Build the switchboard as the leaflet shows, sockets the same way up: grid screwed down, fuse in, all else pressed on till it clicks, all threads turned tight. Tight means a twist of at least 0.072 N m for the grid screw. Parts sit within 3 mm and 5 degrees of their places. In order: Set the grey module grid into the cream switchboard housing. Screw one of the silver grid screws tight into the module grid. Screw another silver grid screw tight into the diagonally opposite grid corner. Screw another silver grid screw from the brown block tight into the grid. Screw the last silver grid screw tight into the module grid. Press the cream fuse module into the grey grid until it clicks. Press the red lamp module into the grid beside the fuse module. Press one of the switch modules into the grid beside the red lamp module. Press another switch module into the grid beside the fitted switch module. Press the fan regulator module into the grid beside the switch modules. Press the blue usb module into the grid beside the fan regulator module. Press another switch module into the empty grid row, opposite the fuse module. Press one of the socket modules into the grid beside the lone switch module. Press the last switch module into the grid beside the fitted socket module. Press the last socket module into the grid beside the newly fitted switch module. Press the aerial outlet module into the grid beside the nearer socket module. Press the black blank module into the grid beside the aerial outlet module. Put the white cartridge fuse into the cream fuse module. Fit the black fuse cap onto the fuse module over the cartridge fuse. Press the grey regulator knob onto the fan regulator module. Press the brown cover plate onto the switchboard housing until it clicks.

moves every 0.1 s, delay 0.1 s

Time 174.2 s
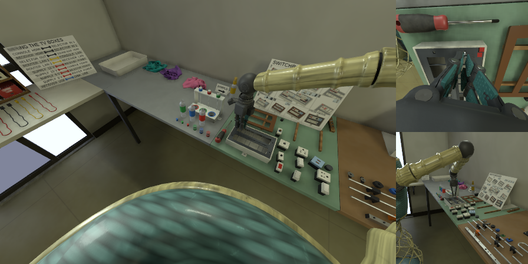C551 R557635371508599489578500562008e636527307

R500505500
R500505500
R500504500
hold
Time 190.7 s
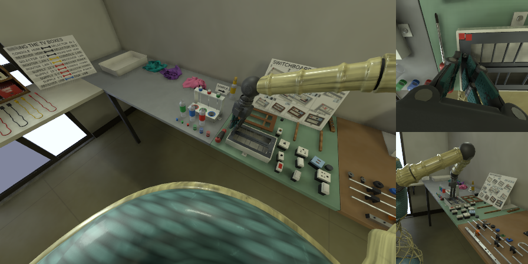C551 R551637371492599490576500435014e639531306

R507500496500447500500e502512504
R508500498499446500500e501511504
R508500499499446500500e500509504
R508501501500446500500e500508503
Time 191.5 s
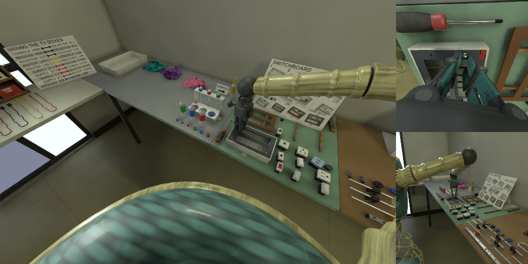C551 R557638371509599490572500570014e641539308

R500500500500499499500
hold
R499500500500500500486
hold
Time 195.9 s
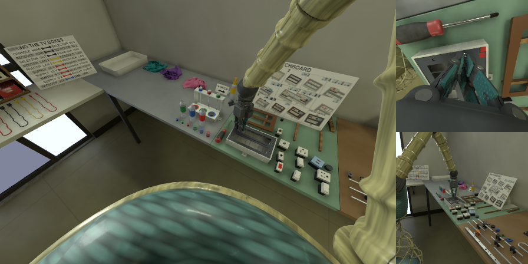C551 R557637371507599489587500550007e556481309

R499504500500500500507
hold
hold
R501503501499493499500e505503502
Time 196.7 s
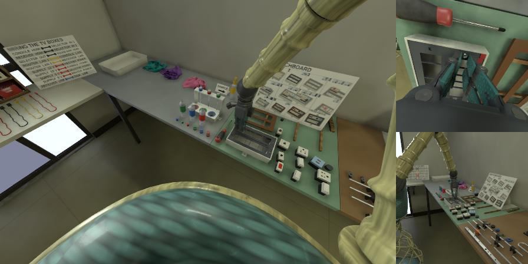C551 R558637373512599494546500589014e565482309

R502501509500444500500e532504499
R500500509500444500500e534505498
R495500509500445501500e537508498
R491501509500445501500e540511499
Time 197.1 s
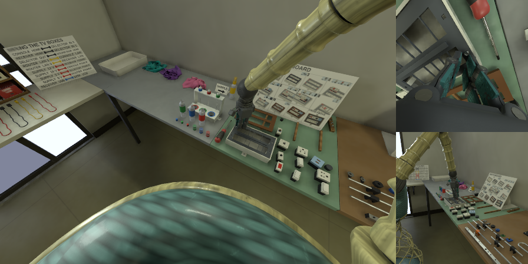C551 R559637377513599504465501594014e579484308

R492502507500445500500e543514498
R493502505500445500500e547518498
R492502503500445501500e550522498
R492502502500445501500e551525497
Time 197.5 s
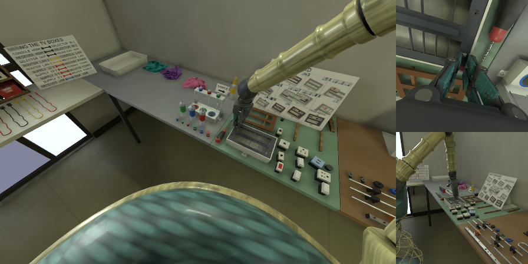C551 R556637380506599512408500538014e599491307

R492502500500446500500e549529497
R492502498500447500500e547532498
R492502497500449500500e542532498
R493502497500450500500e538533498
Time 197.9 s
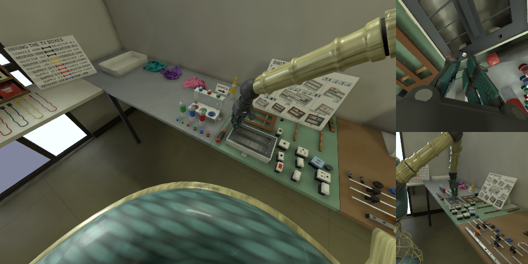C551 R552638379496599512408501461014e618503306

R493501496500450500500e534533498
R494501494500450500500e530532499
R495501493500449500500e525530500
R496501493500449500500e521529500
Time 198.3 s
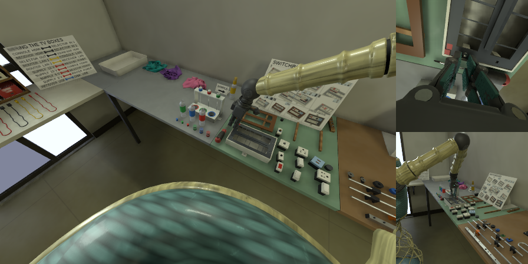C551 R549638377489599506460501408014e631517305

R497501494500461500500e514522501
R499501497500481500500
hold
hold
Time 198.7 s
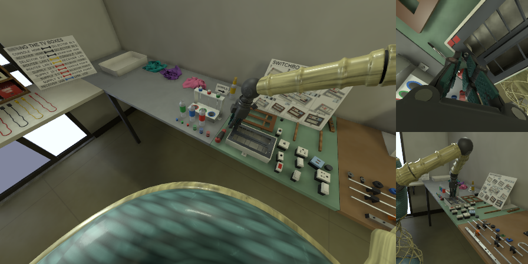C551 R549638376488599501495501400014e635522305

R499503500
R499504499
hold
hold
R499504499499500501486
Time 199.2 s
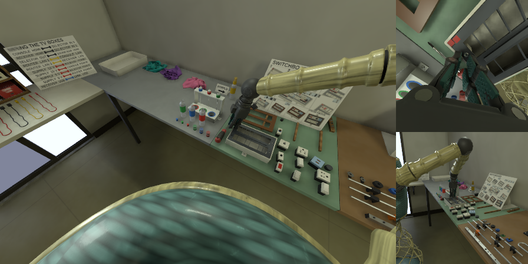C551 R549638376488599502494501400014e635522305

hold
hold
hold
R500503501499504501500
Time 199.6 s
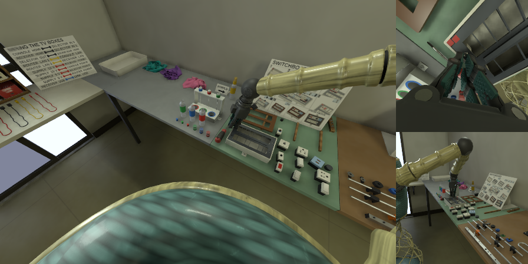C551 R549638375488599501495501400008e635522305

R501503504499521501500
R502503507500539501500e487482500
R503503507500548500500e481476500
R504503507500551500500e475472502
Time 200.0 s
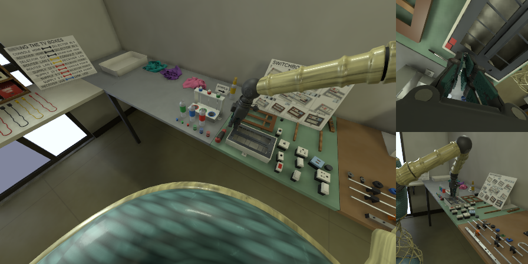C551 R550638378488599506458500409008e630516305

R505503505500551500500e471469502
R506503504500551500500e466468503
R507503502499552500500e461468504
R507504501499554499500e456468505
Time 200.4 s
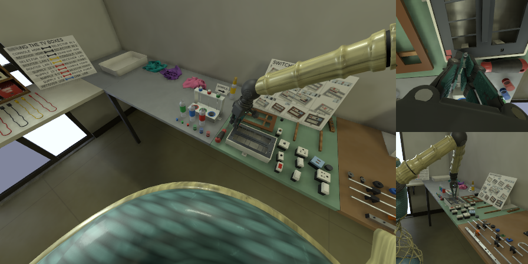C551 R552638380494599512408499461008e618503306

R507504499499555499500e451469506
R507504497500556499500e447470506
R507504496500557499500e444473506
R506505495499557499500e444477506
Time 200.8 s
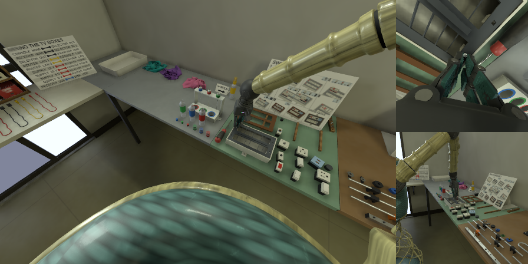C551 R556638380504599512408499538008e599491307

R505505493499557499500e445482506
R503505492500557498500e447485506
R501505491499557498500
R500505491499557499500
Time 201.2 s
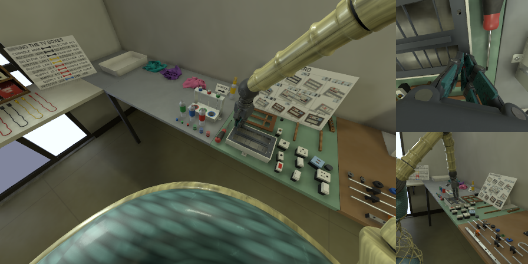C551 R559637377511599505465499594007e580484308

R498505491499557499500e459495506
R496505491499557499500e463498506
R495505491499556499500e465500505
R493505492499556499500e468501505
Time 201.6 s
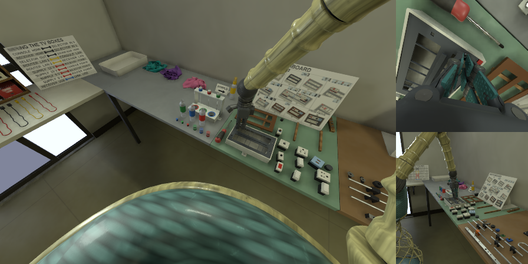C551 R558637373511599494546500589007e566482309

R493505494499548499500e474502505
R495505496499527500500e485503504
Re494503504
R498505499
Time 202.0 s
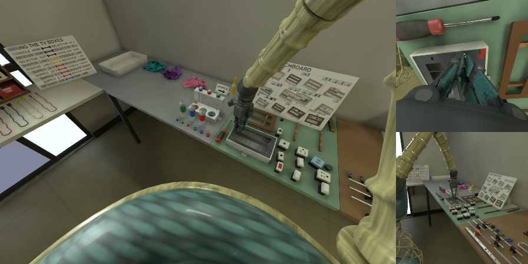C551 R557637371507599490585500553007e559481309

hold
R498505499499500500510
R498505499499500500507
hold
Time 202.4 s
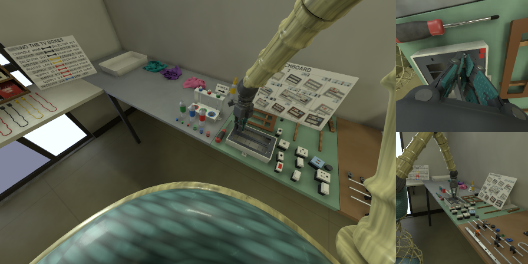C551 R557638371507599490585500553014e559481309

hold
R500505501500492499500
R503504503500472499500e510503502
R504503506499454499500e519504501
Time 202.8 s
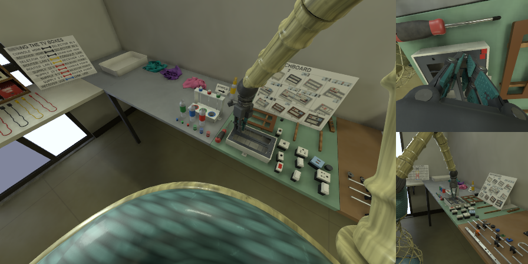C551 R557638372508599490579500561014e561482310

R504502508499447499500e522504500
R502502508500445498500e522503500
R501502508500445498500
R497502509500445499500
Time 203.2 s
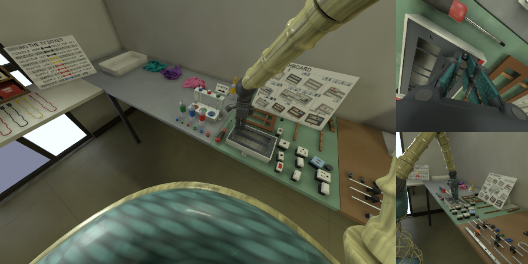C551 R559637374516599498513500599015e571482309

R493502509500445499500e529506499
R489503508501445499500e535508499
R487503505500445500500
R489504503500445500500
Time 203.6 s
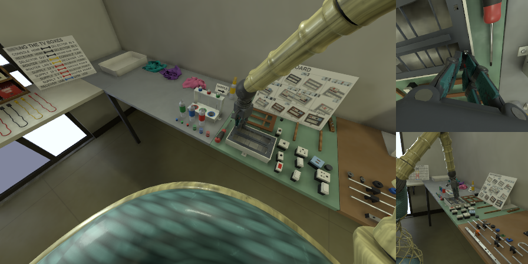C551 R557637378514598512437500578014e584485308

R491504504501445500500e550518496
R491504502501446500500e556524496
R492504500501448501500e556527495
R492504498501450501500e554531495
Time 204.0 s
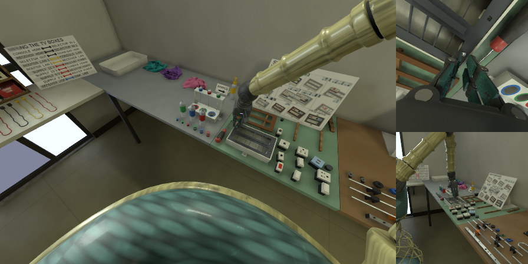C551 R554637380502598519400500509015e606493305

R492504497501452500500e551535496
R493504496501454500500e548537496
R494504496501456501500e544538496
R495503496501456501500e540539496
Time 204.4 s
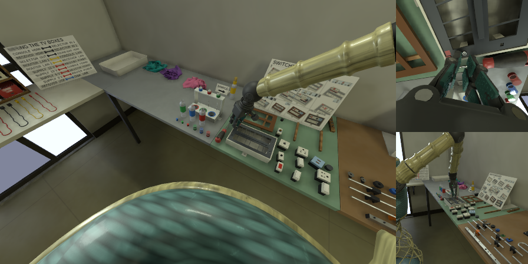C551 R551637379489598517419501442014e626508303

R496503495501456501500e535539497
R497503494501456502500e529538498
R498503494501457502500e523536500
R497504496501470501500e513525502
